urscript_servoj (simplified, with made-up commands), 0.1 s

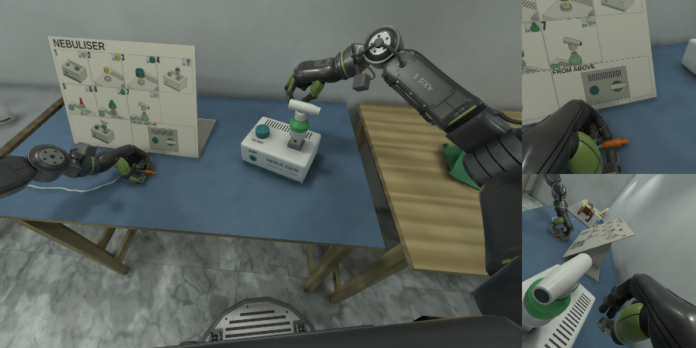R joints 76 42 -62 77 -75 60 139, 602 -144 154, 18 24 -95, 38 87 30, 4, tips 15 37 124, 24 57 125, 6 56 126, -10 40 66, -21 39 60. L joints 85 68 -109 90 130 -24 -8, 523 286 -3, -6 -54 -84, -99 16 -4, 5, tips 18 -28 105, 19 -52 107, 6 -43 74, -10 -40 66, -21 -39 59. Torso joints 329. Base. Camera 98 -6 491, 62 -5 -78, -8 -100 0
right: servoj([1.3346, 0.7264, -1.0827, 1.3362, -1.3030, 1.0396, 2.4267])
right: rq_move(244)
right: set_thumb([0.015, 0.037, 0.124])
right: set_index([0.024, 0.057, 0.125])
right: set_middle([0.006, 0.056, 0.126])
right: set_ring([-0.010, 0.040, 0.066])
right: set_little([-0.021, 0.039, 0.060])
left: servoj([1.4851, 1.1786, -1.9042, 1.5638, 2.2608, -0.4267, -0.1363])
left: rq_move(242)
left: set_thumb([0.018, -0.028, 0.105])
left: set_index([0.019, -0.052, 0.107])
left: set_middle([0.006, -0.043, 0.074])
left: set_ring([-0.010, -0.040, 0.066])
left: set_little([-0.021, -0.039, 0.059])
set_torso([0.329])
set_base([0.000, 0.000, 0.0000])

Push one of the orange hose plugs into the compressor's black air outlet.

right: servoj([1.3348, 0.7255, -1.0828, 1.3344, -1.3029, 1.0401, 2.4260])
right: set_thumb([0.015, 0.038, 0.124])
right: set_middle([0.006, 0.056, 0.125])
left: servoj([1.4786, 1.1788, -1.9016, 1.5625, 2.2657, -0.4245, -0.1432])
left: rq_move(255)
left: set_thumb([0.020, -0.052, 0.094])
left: set_index([0.024, -0.032, 0.091])
left: set_middle([0.006, -0.044, 0.072])
left: set_ring([-0.010, -0.040, 0.063])
left: set_little([-0.021, -0.039, 0.057])
set_base([0.000, 0.000, 0.0005])
